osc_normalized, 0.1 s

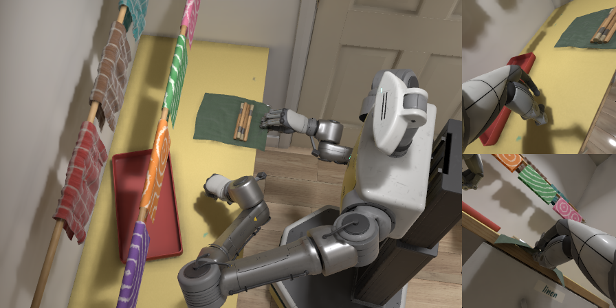R 416 -262 768, 86 6 -50, 50 4 87, 0, tips 18 49 132, 25 61 135, 6 58 134, -11 57 132. L 488 59 814, 0 0 -100, -93 37 0, 10, tips 17 -32 122, 18 -70 123, 7 -47 80, -11 -43 71. Base. Camera 265 745 2441, 13 -46 -88, -96 -27 0

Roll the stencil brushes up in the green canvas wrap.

[0.005, 0.001, 0.008, -0.001, 0.015, 0.000, 0.99, 0.000, 0.006, -0.006, 0.000, -0.007, 0.000, 0.000, 0.000, 0.000, 0.000, 0.000, 0.000, 0.000, 0.000, 0.000, 0.000, 0.000, 0.000, 0.79, 0.000, 0.000, 0.000, 0.000, 0.000, 0.000, 0.000, 0.000, 0.000, 0.000, 0.000, 0.000, 0.000, 0.000, 0.000]
